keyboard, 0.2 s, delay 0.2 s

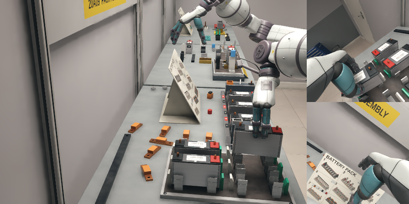R 171 326 1706, 0 100 0, -100 0 8, 119, tips 21 -14 152, 30 130 154, 6 130 155. L 342 490 1054, 0 100 0, 23 0 97, 46, tips 22 -24 153, 30 -90 155, 5 -91 155. Base. Camera 660, 0 35 94, 100 0 0

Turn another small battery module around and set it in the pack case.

L> d7 r17 w44 e16 x14
